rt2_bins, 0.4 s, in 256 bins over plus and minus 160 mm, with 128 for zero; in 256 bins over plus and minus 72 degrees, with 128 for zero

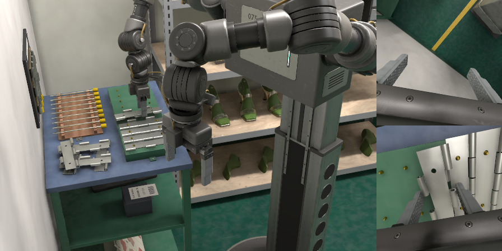R 196 -563 73, 1 0 -100, 40 92 0, 60. L 599 185 416, 0 0 -100, 0 100 0, 110. Base. Camera 1184 882 1105, -54 -64 -54, -75 66 -2

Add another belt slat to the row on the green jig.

0 124 127 123 128 128 126 145 128 128 128 128 128 128 0 128 128 128
